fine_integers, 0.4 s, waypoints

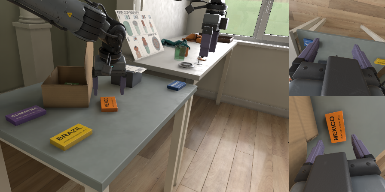R 25 2 76, -16 18 -97, 74 68 0, 79. L 280 240 222, 0 0 -100, 0 -100 0, 94. Base. Camera 453 -542 357, -43 81 -39, 87 50 8
2550,161,7561,-11691,-26685,-1471,7859,27950,23991,22175,31414,0,3,9400,0,0,0

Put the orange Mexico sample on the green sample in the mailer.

1633,1228,1680,-11681,-26680,-1475,7559,27938,24000,22177,31414,0,1,9400,-3,11,-1
